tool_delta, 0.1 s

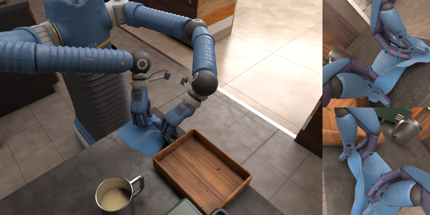R -67 714 648, 15 98 14, -23 17 -96, 22, tips 15 19 145, 24 57 142, 6 56 142, -11 58 139. L 27 712 570, -8 100 -2, 82 8 57, 17, tips 15 -26 145, 24 -57 143, 6 -59 143, -11 -60 139. Camera 1651, -2 71 71, 100 2 0

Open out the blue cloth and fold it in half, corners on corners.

R501495503492500499539t500484498i499526500m499527500r501523498 L501509499498501499543t500524499i499477500m500483499r501480498
